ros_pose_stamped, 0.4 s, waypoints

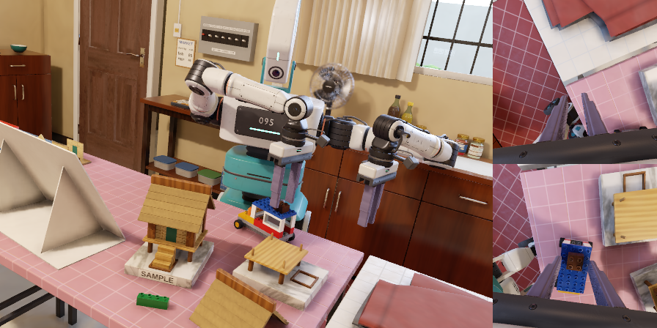R 394 119 927, -1 -1 -100, 86 -51 0, 54. L 359 350 909, 0 0 -100, 86 -51 0, 27. Base. Camera 1474 228 1371, -93 -19 -31, -24 96 13
right_pose: {position: {x: 0.3935, y: 0.1186, z: 0.9266}, orientation: {x: 0.870, y: 0.493, z: -0.004, w: 0.002}}
right_gripper: {position: 0.0537}
left_pose: {position: {x: 0.3591, y: 0.3498, z: 0.9085}, orientation: {x: -0.869, y: -0.495, z: 0.000, w: 0.001}}
left_gripper: {position: 0.0275}
base: {forward: 0.0000, left: 0.0000, turn_left: 0.000}

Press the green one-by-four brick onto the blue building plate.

right_pose: {position: {x: 0.4082, y: 0.0929, z: 0.9642}, orientation: {x: 0.930, y: 0.367, z: 0.024, w: -0.008}}
right_gripper: {position: 0.0835}
left_pose: {position: {x: 0.3590, y: 0.3497, z: 0.9082}, orientation: {x: -0.869, y: -0.495, z: 0.000, w: 0.002}}
